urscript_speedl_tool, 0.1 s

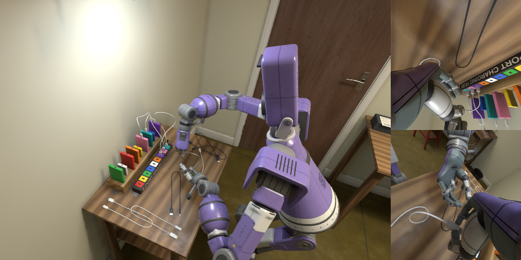R 10 912 853, -6 97 23, -13 22 -97, 4, tips 18 33 107, 18 60 108, 6 45 63, -10 43 55. L 10 923 766, -65 -16 74, -22 -90 -38, 20, tips 15 -29 124, 24 -64 125, 6 -64 125, -10 -40 66. Base. Camera 1049, 5 66 75, 100 -8 0

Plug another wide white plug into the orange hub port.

speedl(in_tool([-0.070, -0.018, 0.054, 0.27, 0.20, -0.02]), a=5) # right
rq_move(255) # right
set_thumb([0.000, 0.000, 0.000]) # right
set_index([0.000, 0.000, 0.000]) # right
set_middle([0.000, 0.000, 0.000]) # right
set_ring([0.000, 0.000, 0.000]) # right
speedl(in_tool([-0.113, -0.080, 0.067, -0.15, -0.61, 0.55]), a=5) # left
rq_move(204) # left
set_thumb([0.000, 0.000, 0.000]) # left
set_index([0.000, 0.000, 0.000]) # left
set_middle([0.000, 0.000, 0.000]) # left
set_ring([0.000, 0.000, 0.000]) # left
set_base([0.000, 0.000, 0.00])
